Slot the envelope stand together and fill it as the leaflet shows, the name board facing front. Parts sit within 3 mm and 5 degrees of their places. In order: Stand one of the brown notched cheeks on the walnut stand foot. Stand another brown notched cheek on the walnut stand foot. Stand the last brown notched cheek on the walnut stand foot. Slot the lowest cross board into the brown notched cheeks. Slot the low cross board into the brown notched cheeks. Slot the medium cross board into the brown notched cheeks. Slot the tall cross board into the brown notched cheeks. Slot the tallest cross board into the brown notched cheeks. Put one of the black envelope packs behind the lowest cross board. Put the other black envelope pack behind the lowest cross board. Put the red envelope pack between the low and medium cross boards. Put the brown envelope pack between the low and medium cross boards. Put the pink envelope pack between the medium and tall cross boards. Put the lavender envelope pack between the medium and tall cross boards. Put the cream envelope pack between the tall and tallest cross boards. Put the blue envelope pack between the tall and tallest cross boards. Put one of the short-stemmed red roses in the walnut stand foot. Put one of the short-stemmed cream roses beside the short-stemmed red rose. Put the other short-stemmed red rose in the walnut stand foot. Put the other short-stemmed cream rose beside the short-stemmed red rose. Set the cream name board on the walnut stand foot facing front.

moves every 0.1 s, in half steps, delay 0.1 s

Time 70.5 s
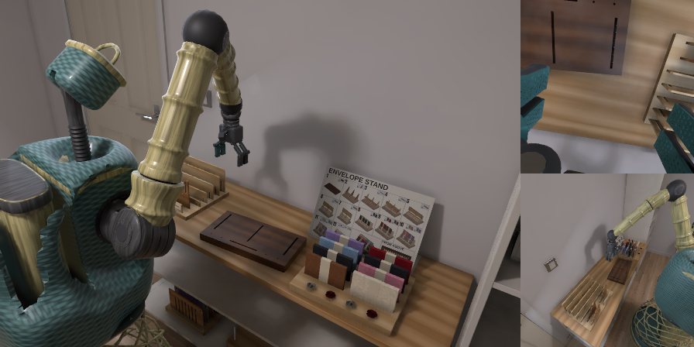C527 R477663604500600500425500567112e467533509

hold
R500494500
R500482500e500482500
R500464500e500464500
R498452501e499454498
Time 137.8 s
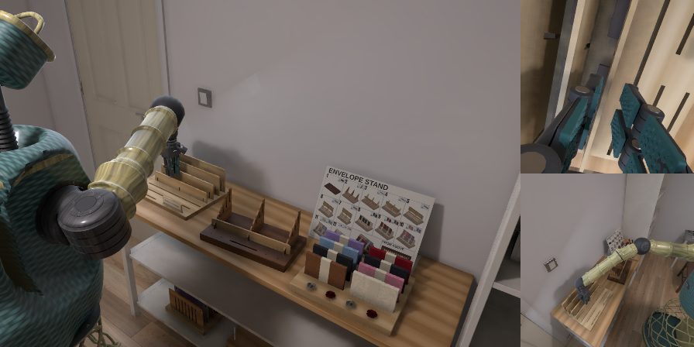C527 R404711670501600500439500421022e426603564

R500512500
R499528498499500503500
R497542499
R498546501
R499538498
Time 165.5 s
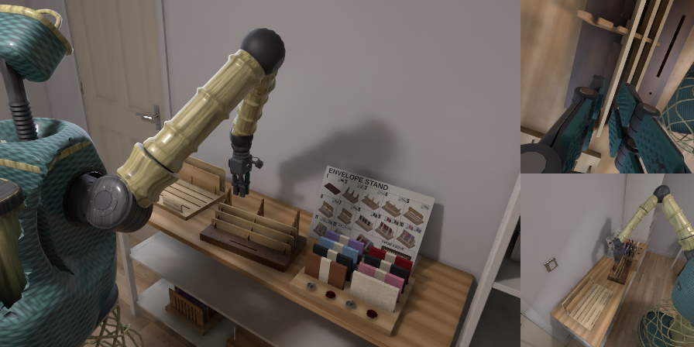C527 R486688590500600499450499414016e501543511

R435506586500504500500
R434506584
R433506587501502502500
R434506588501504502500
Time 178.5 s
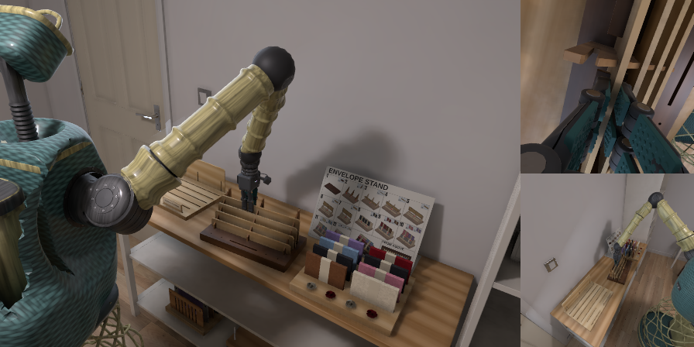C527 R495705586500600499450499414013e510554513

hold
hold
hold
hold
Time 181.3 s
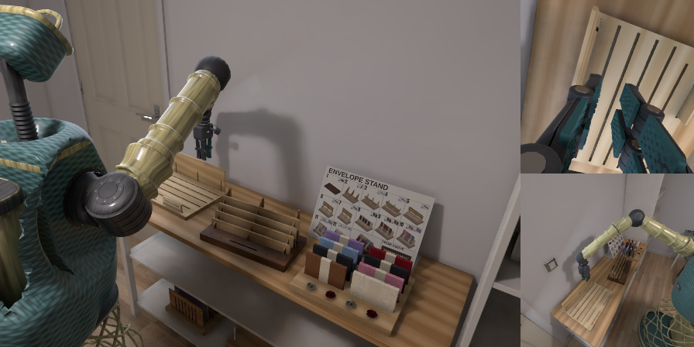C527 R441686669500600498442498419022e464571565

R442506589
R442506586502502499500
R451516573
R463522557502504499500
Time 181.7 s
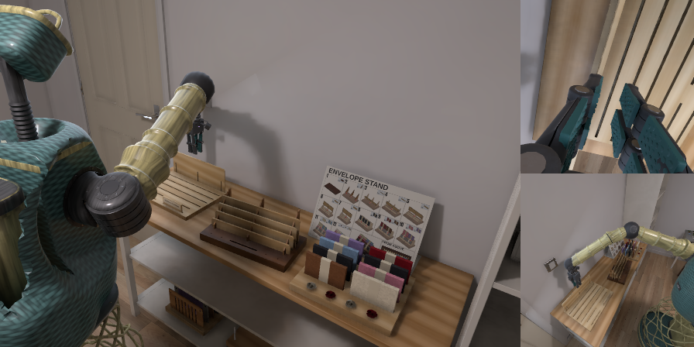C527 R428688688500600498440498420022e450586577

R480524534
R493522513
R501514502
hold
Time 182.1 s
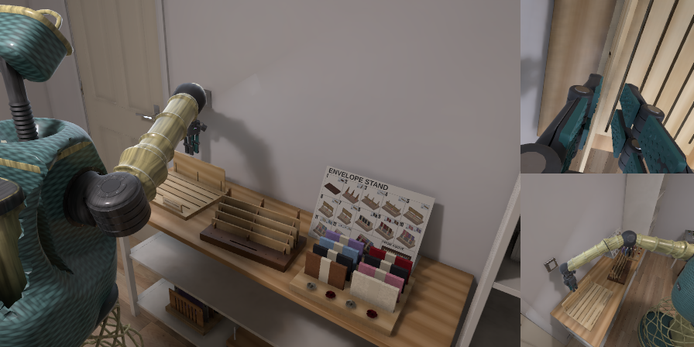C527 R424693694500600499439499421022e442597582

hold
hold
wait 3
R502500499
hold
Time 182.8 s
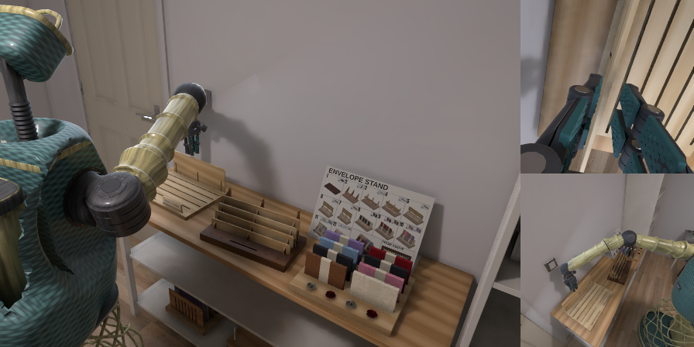C527 R424693694500600499439499421022e442597582

hold
hold
R497512499
R497528499
R498544501
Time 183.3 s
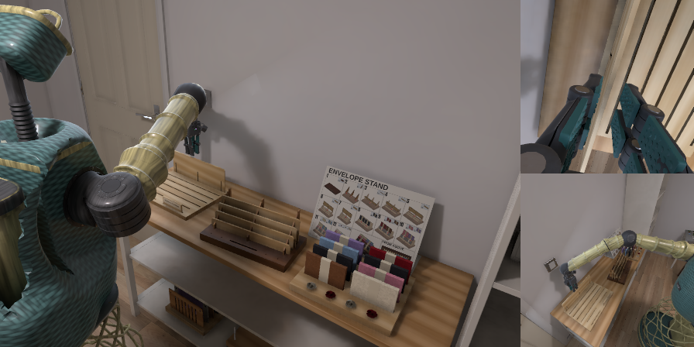C527 R425694694500600499439499421022e442597582

R499548503501498502500
R500538500
R501524497500500500500
R499510498
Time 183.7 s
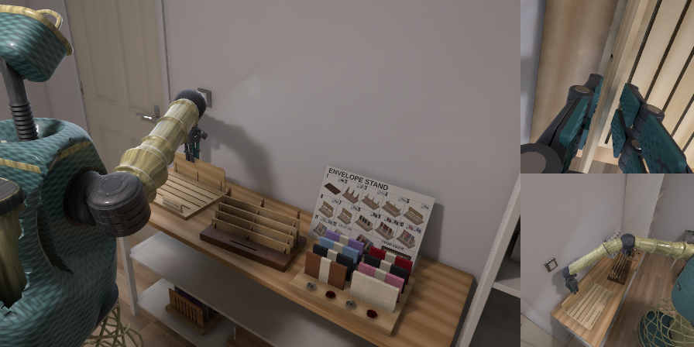C527 R424703694499600499439499420022e442603583

hold
hold
R500500500500500500478
hold
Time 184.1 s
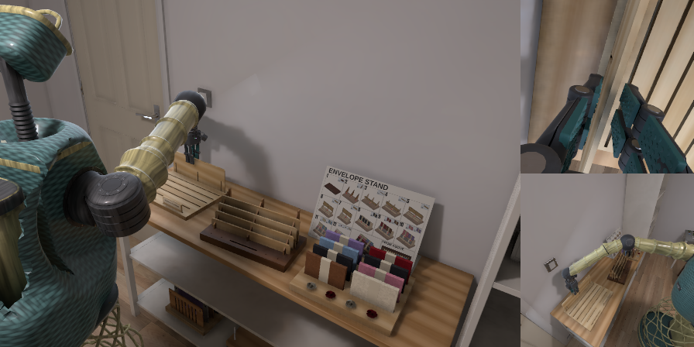C527 R424705694500600499439499421022e441604584

hold
hold
R500494500
R500484500
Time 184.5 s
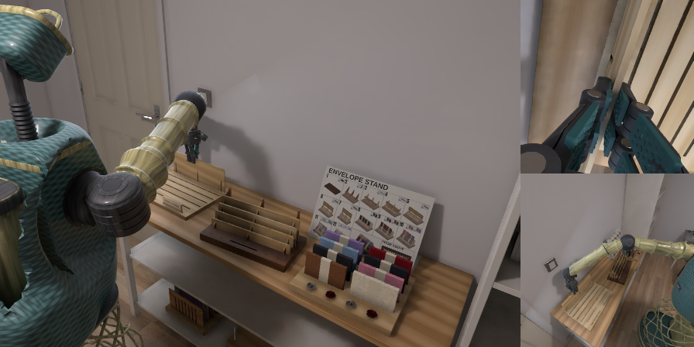C527 R424705694500600499439499421006e441604584

R500470500
R500456500
R500454500
R499464498
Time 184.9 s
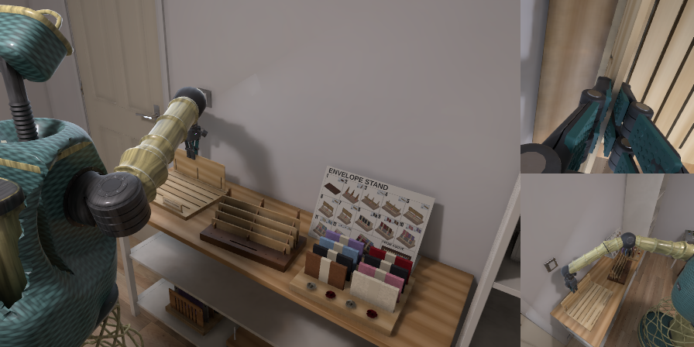C527 R424698694499600499439499421006e442600583

R499478498
R500490500e505498497
Re506504499
hold
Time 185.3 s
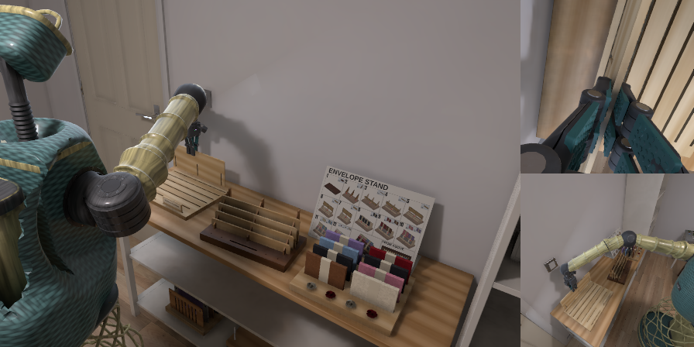C527 R424694694499600499439499421006e442597582

hold
R507492487
R519486472
R538474449500498500500
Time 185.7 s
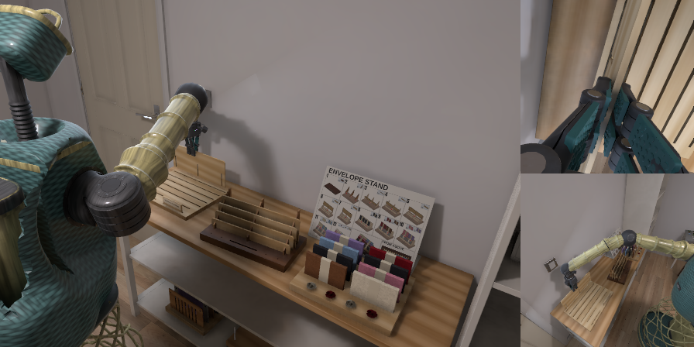C527 R425694692500600499439499421006e443596582

R553466430
R561462419498498501500
R561462416497496499500
R561462419497496499500e568430440
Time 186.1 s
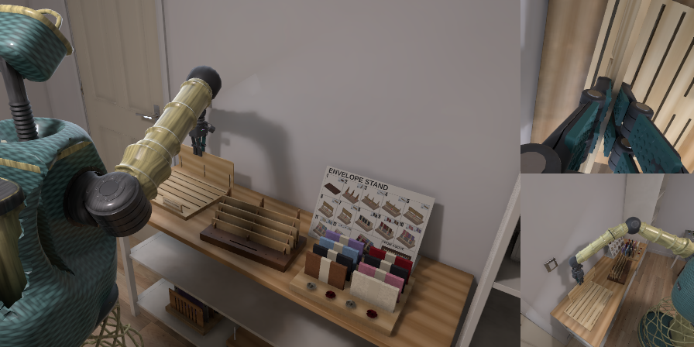C527 R437687677499600500441500420006e456580573

R561462419
R562464418497498499500
R564462417497496499500
R561462416
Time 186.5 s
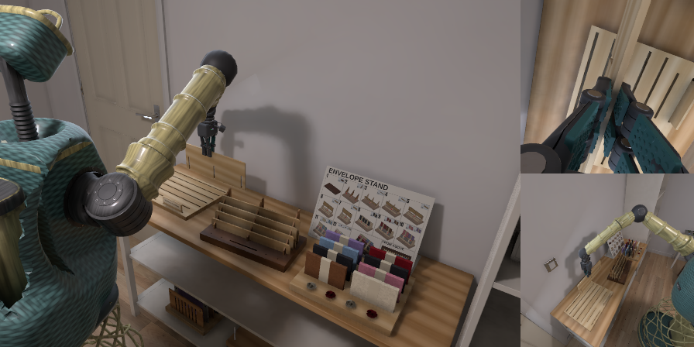C527 R449680660500600500442500418006e470565560

R562462418497498499500
R561462419497496499500e558458427
R561462419e558462423
R562464418498498501500e553462421
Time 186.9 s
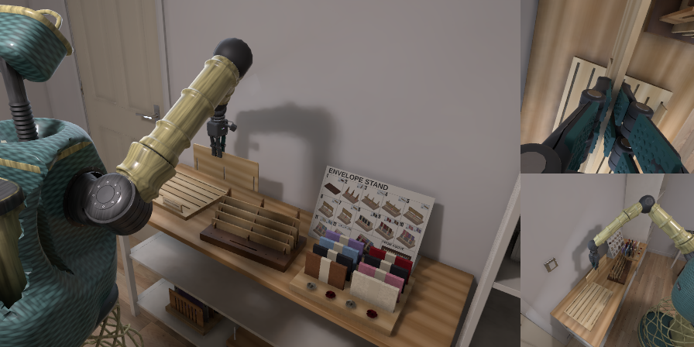C527 R462672642500600499445499417006e482554544

R564464417498498501500e549462419
R562462418499496498500e546466418
R562462418
R561462419497498499500
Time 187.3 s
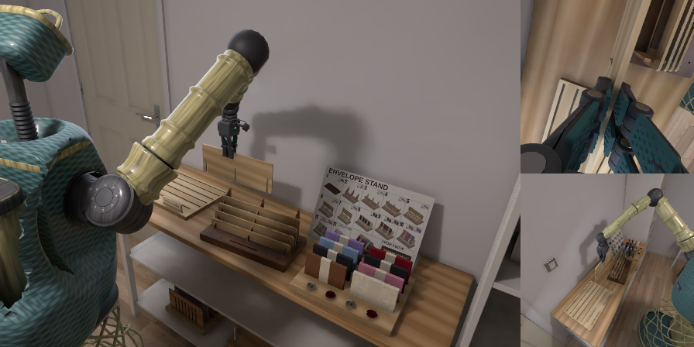C527 R475665624500600500446500416006e493546526

R562462418497498499500
R562464418497496499500
R562464418e542488406
R561466419497498499500e539494405
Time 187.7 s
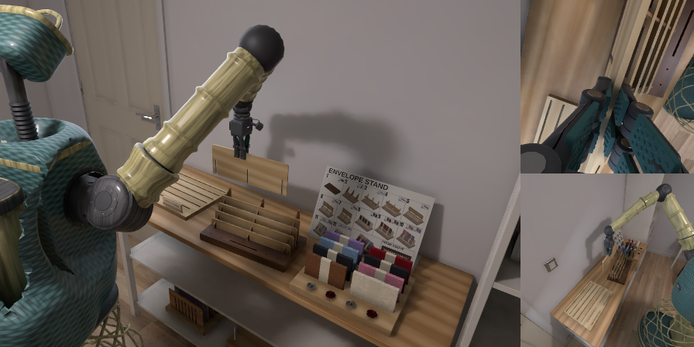C527 R488658607499600499448499414006e502540507

R558472423497498499500e533496411
R546500438
R532526458499498498500
R516536480
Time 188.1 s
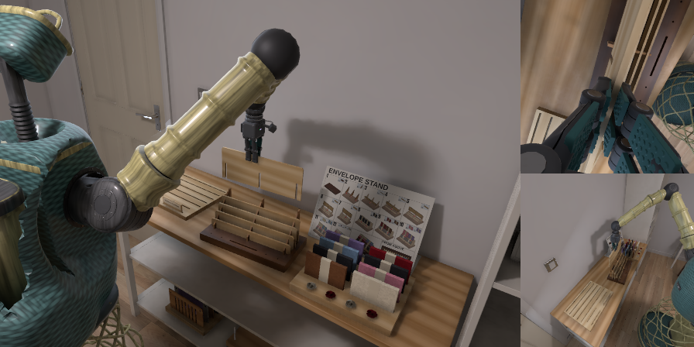C527 R499655592499600499449499414006e509540489

R506528494
R500512500
hold
hold
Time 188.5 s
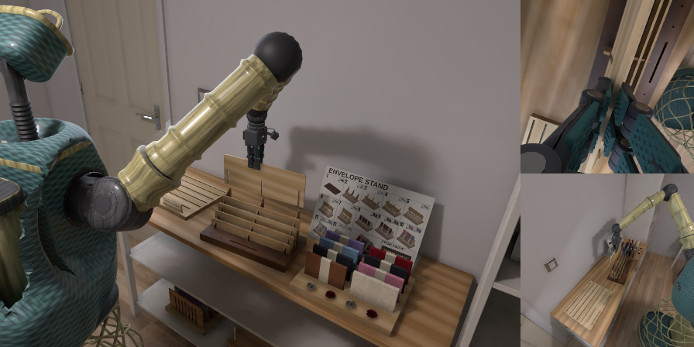C527 R501661590499600499450499413006e511542488

hold
hold
R498500501
hold
hold
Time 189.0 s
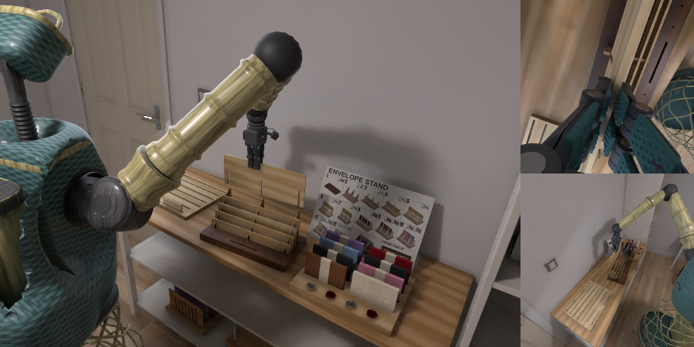C527 R501661590500600499450499414006e511542488

hold
R497508499
R497518499497500499500
R497522499
R498520501
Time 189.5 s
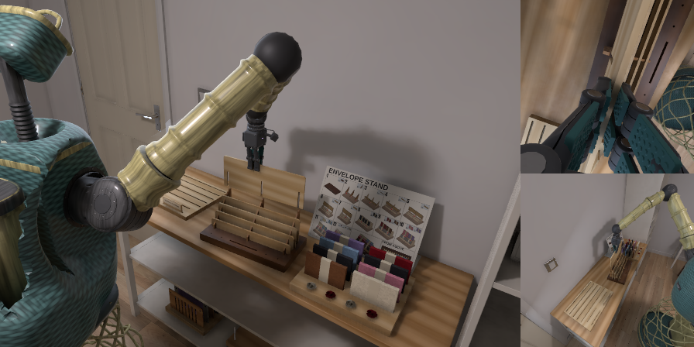C527 R500663590500600498450498414006e511542490

R500522500
R499526498
R497530499e510516510
R498534501e511518512
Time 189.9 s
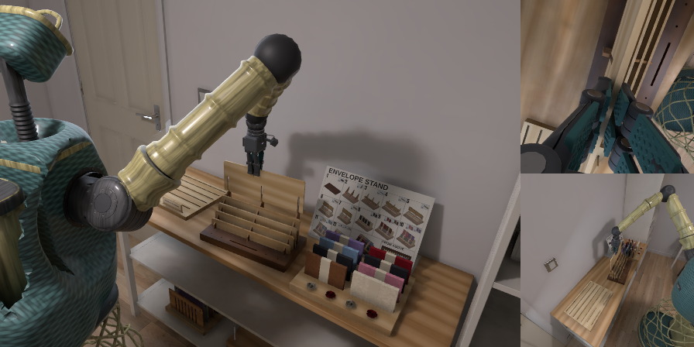C527 R500668590500600498450498413006e511544493

R500536500e507514517
R499536498e502512517
R497534499e502512517
R497534499e502512517
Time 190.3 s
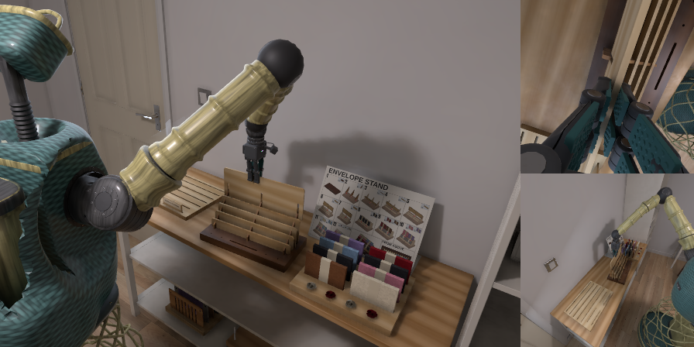C527 R501676590500600498450498414006e513547496

R500528500e501508515
R500522500e501506511
R497510499e501504506
R497502499e499500503
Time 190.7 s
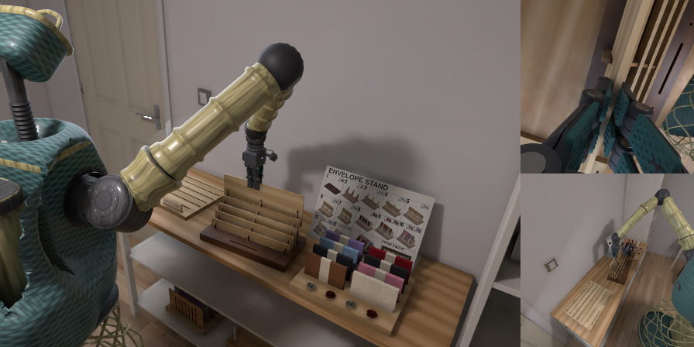C527 R501683590500600498450498414006e514550499

Re500498500
hold
hold
R500510500
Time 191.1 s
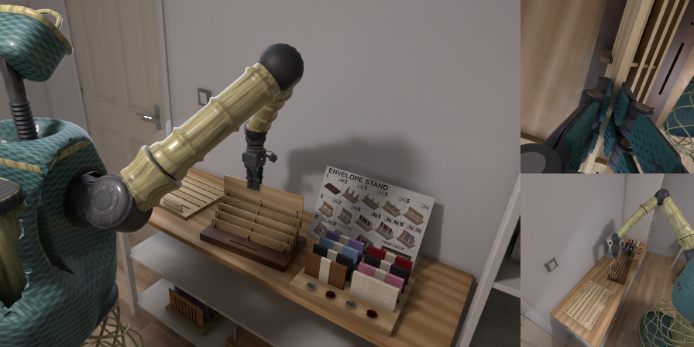C527 R500684590500600498450498414006e514550500

R498524501
R497536499
R497544499500498500500
R499546498
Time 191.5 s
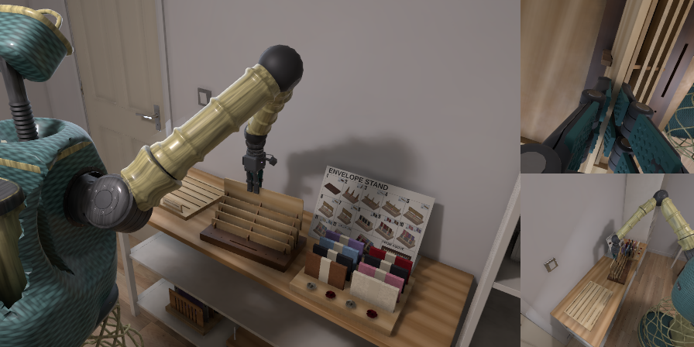C527 R500688590500600498450498414006e514551502

R499544498
R497534499
R497524499
hold
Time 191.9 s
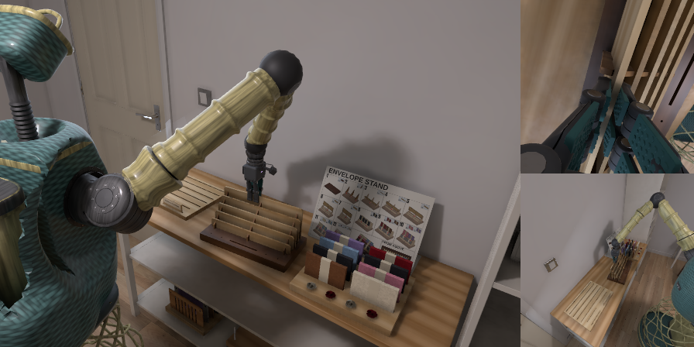C527 R501698590500600498450498413006e514555507

hold
hold
R496502500500500500510
hold
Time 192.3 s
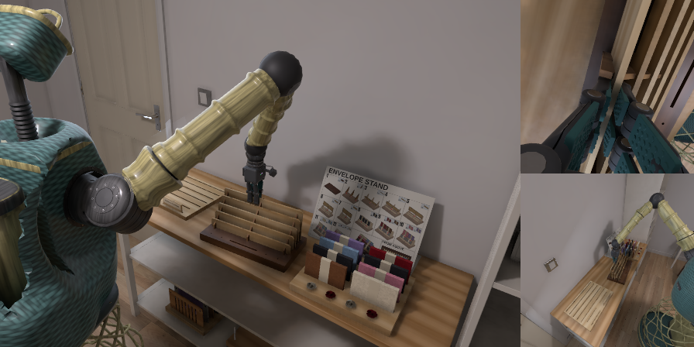C527 R501699590500600498450498413006e514556508

R497502499
hold
hold
hold
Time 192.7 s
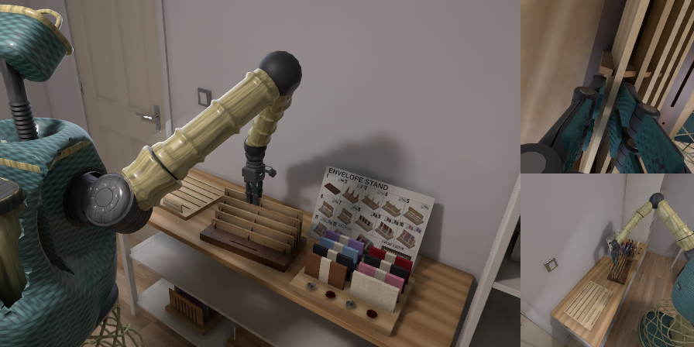C527 R500699590500600498450498413016e514556509

hold
R498482501
R498464501
R498444501e501480465
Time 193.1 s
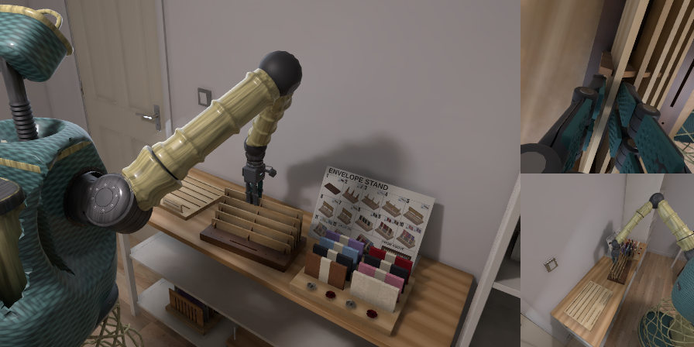C527 R500698590500600498450498413016e514555508

R499436498
R500446500
R500466500
R498484501
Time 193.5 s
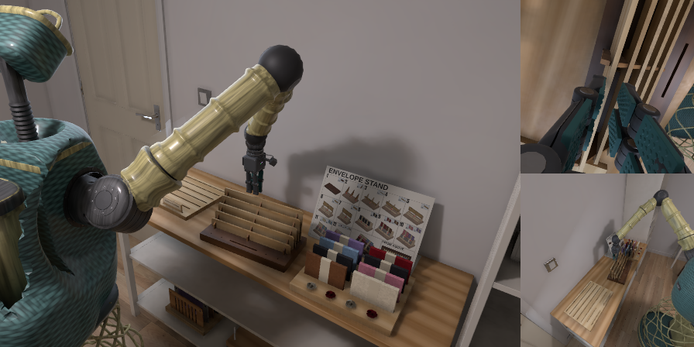C527 R500686590500600498450499413016e514551501

hold
hold
hold
B500500496
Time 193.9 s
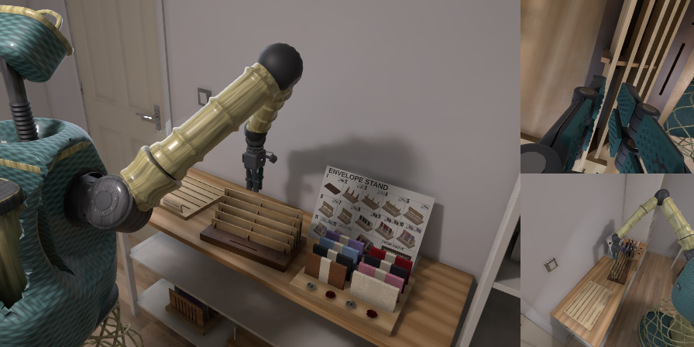C527 R500684590500600498450498413016e513550500

B500500486
B500500472
R503498496 B500500457
B500500445
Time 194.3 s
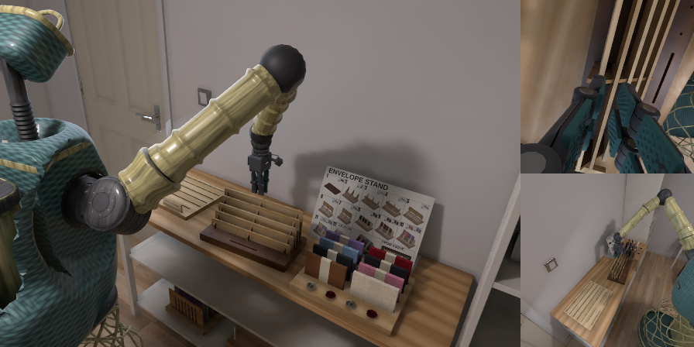C527 R508684582500600498445498416016e515550494

R503500496 B500500436
B500500430
R499498498 B500500427
B499500428
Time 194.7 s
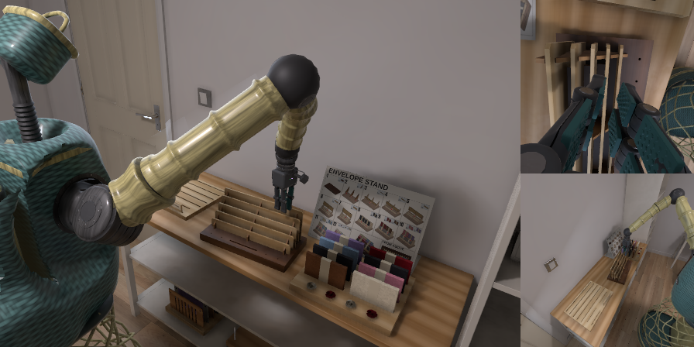C527 R529684550499600498430498429016e519550464

R497498499 B499500432
B499500439
B499500450
R497500504 B500500464
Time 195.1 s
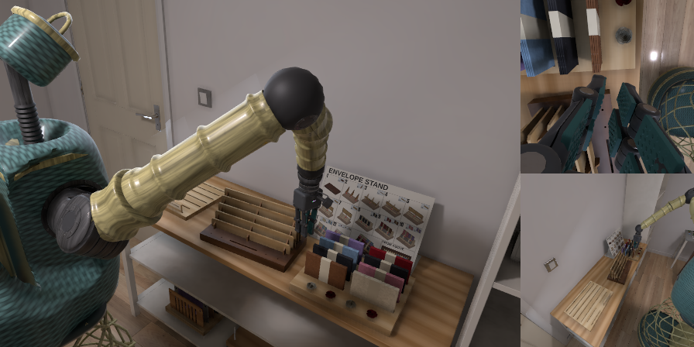C527 R543684515499600499417498444016e516550431

R498500505 B500500479
hold
R498500505
R497498504
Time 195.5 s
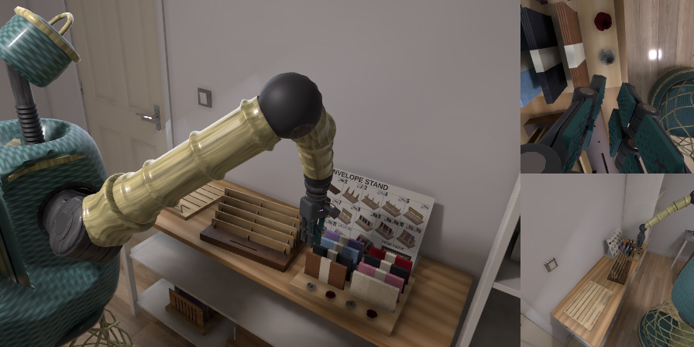C527 R546684506499600499415498448016e514550421

hold
hold
hold
R514502504500494500503
R533506510500486500507
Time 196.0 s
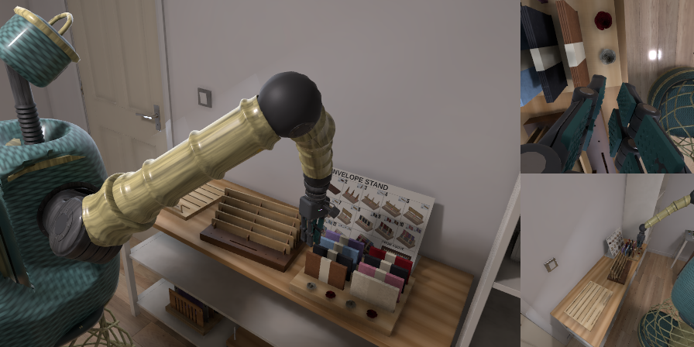C527 R546684506499600498415498448016e514550421

R561514517502476499500
R585520522502468499505
R595522523502464499500
R596524525502464499503e538564516
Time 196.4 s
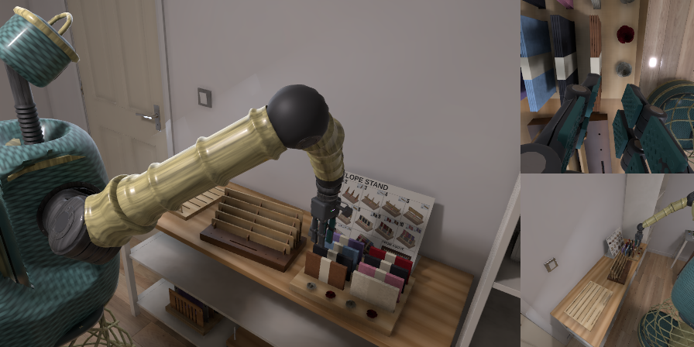C527 R558687510499600499424499435028e519557423

R583528523501468497500e535562518
R566532516501474497500e527552520
R538530511501484497500
R514524504
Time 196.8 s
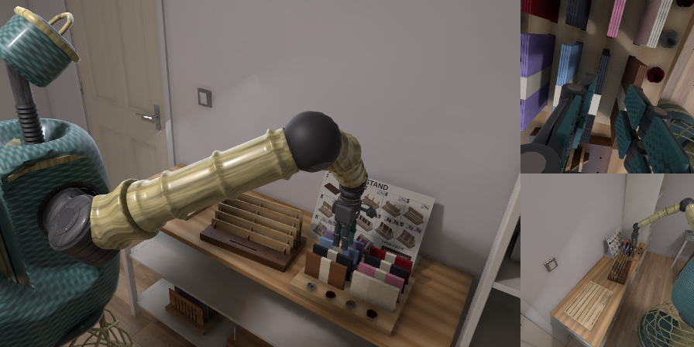C527 R576693514499600499442499419031e526570427

R499512503
R496504502502500499500
R498500501
hold
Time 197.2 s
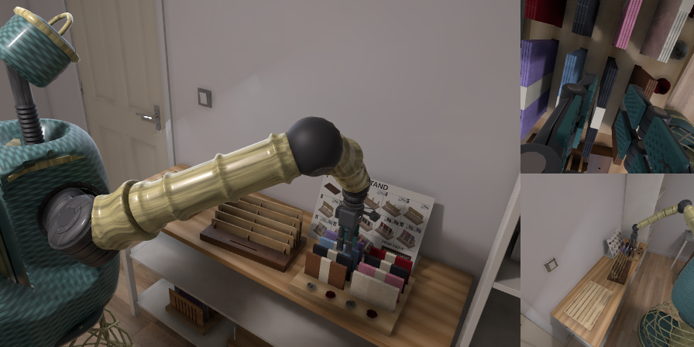C527 R578696514500600500444500417031e527573428

R500502500
R498514501
R498530501
R500550500
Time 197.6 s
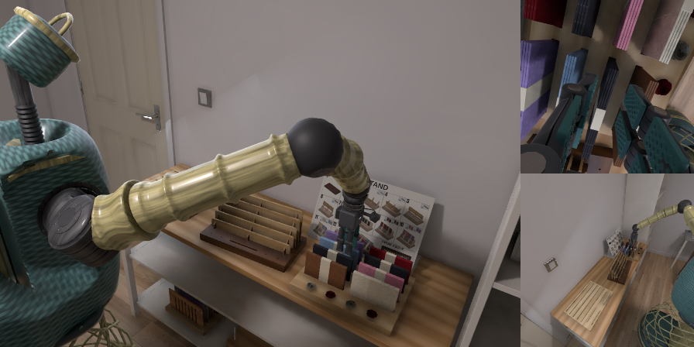C527 R578698514500600500444500417031e528573429

R500558500500502500500
R499548498
R499528498
R499512498
